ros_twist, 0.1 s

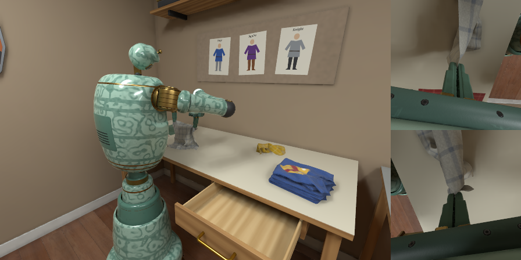R 428 -78 978, -6 13 -99, 100 0 -6, 1. L 439 138 981, -13 -16 -98, -99 2 13, 2. Base. Camera -503 -886 1320, 72 63 -29, 65 -76 -1

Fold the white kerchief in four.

right_twist: {linear: {x: 0.099, y: 0.000, z: -0.112}, angular: {x: -0.05, y: 0.01, z: 0.00}}
right_gripper: {position: 0.000}
left_twist: {linear: {x: 0.093, y: 0.005, z: -0.113}, angular: {x: 0.12, y: 0.07, z: -0.06}}
left_gripper: {position: 0.000}
cmd_vel: {linear: {x: 0.000, y: 0.000}, angular: {z: 0.00}}
